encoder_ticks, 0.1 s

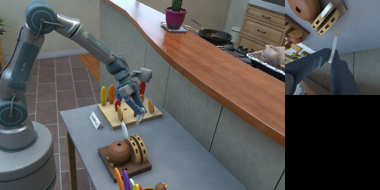R joints 39 17 115 -60 39 95, 375 -451 215, -6 -65 -76, 100 0 -8, 7. Torso joints 49. Base. Camera -542 -868 912, 78 36 -52, 47 -88 9
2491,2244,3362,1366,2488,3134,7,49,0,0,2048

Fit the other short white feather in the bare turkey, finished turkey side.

2549,2252,3318,1493,2520,3045,0,49,0,0,2048
